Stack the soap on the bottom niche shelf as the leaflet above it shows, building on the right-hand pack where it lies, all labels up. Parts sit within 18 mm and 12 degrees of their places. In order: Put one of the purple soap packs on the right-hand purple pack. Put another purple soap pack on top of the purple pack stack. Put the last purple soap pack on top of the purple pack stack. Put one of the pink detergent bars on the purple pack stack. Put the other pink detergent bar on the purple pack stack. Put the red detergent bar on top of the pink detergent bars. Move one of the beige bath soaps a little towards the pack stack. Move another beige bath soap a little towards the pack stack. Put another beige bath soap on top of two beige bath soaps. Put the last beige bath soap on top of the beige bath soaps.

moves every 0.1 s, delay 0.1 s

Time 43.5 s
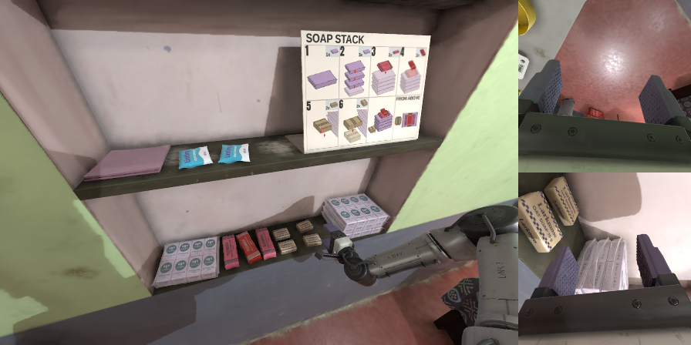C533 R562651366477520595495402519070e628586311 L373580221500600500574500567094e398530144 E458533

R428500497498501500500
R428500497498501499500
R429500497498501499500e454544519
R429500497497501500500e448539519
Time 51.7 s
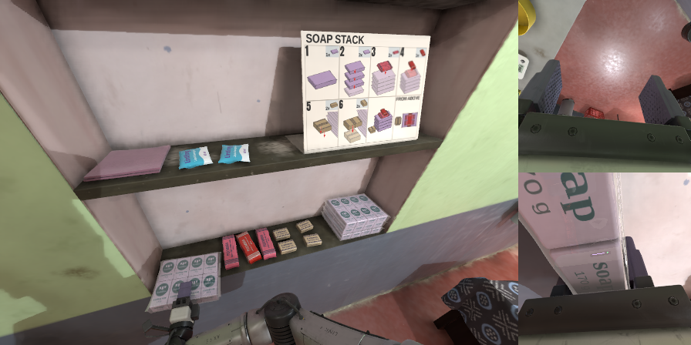C533 R434674325483500599500400500040e518645291 L373580221500600500574500567094e398531144 E458533

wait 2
R500493500
R500485500
R500471500e504491515
R499460502
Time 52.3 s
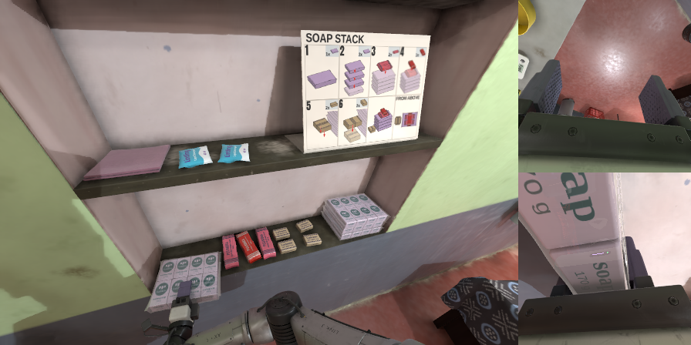C533 R435670325483504599499400503040e519644294 L373580221500600500574500567094e398530144 E458533

R501459504
R507468506
R521479509
R535485513
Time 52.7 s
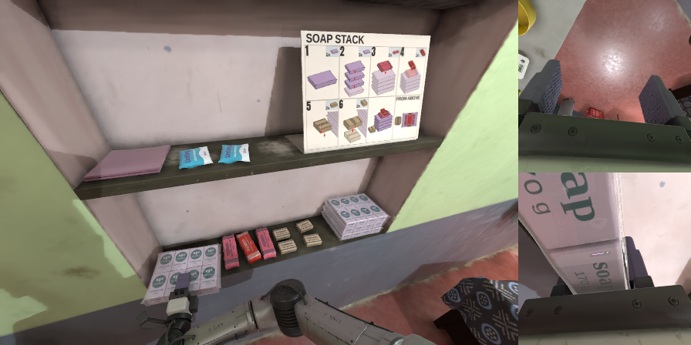C533 R438658326483503598499400503040e524642301 L373580221500600500574500567094e398531144 E458533

R550486518e547498528
R560485521e556495530
R565484523e562491529
R566483524e564488525
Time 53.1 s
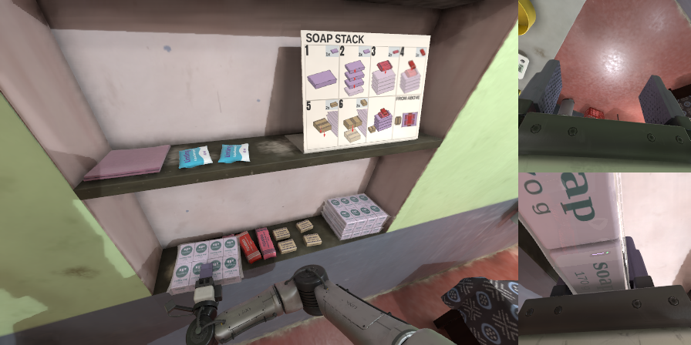C533 R461653333483503598499400503040e546640312 L373580221500600500574500567094e398531144 E458533

R565483523e564484522
R566483523e565480518
R566483523e565475514
R566483524e565471510
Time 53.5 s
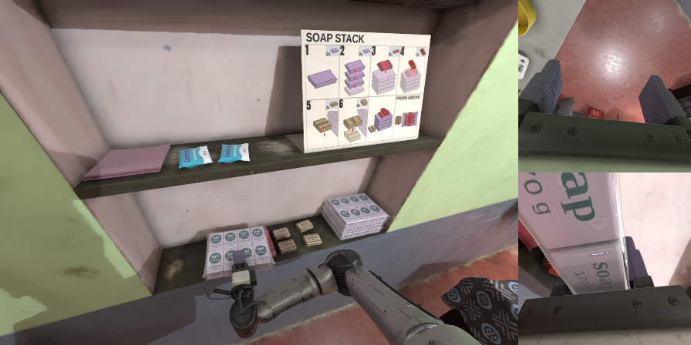C533 R488648341483503598499400503040e573632320 L373579221500600500574500567094e398530144 E458533

R566483524e565467506
R567483523e564463502
R567483523e561458498
R566484522e558454494
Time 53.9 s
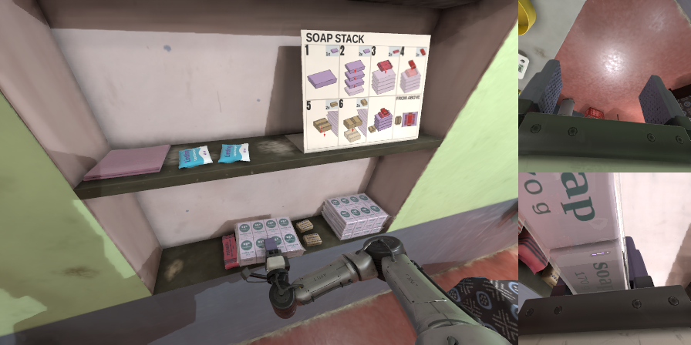C533 R515642350482503598500400503040e600617321 L373579221500600500574500567094e398530144 E458533

R566486522e554450490
R566489521
R568492521503500500500
R568495521
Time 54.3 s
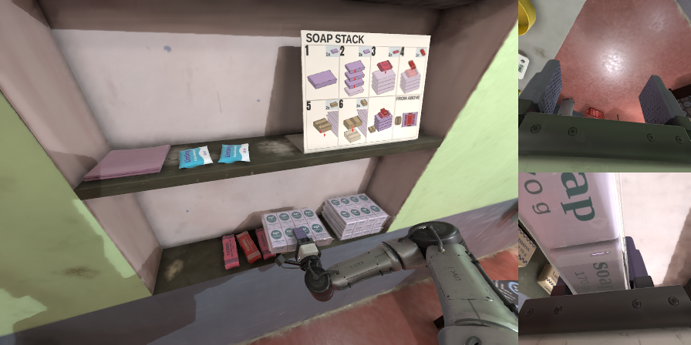C533 R542639358482502598500400502040e621596315 L373580221500600500574500567094e398531144 E458533

R568496521504501500500
R568497520503501500500
R568498519503500500500
R568498519
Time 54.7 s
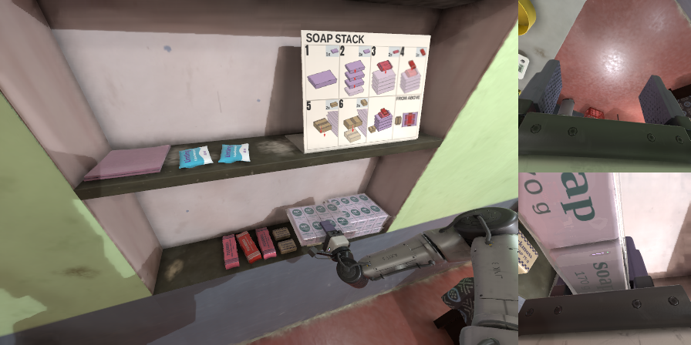C533 R570639366481501598500400501040e632577308 L373579221500600500574500567094e398531144 E458533

R568498520502500500500
R568497520502500500500
R569497520
R568497519503500500500e505489492
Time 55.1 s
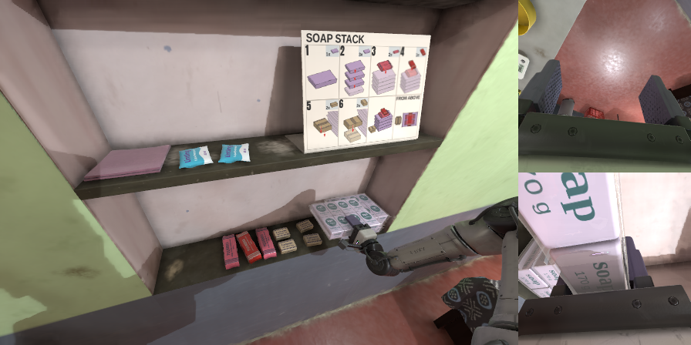C533 R598640373479501598500400501040e634566303 L373579221500600500574500567094e398531144 E458533

R562498518
R553498515
R538497511502501500500
R524496508
